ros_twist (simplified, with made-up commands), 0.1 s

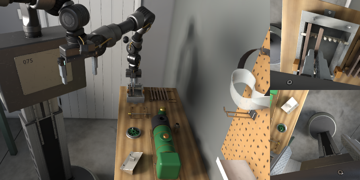R 311 58 494, 0 0 -100, 0 -100 0, 110. L -44 643 74, 5 -1 -100, 63 78 2, 6. Base. Camera 944 -251 875, -62 57 -53, 65 76 6

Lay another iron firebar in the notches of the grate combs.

right_twist: {linear: {x: 0.000, y: 0.000, z: 0.000}, angular: {x: 0.00, y: 0.00, z: 0.00}}
right_gripper: {position: 0.110}
left_twist: {linear: {x: -0.002, y: -0.001, z: -0.003}, angular: {x: 0.00, y: 0.00, z: 0.00}}
left_gripper: {position: 0.000}
cmd_vel: {linear: {x: 0.000, y: 0.000}, angular: {z: 0.00}}
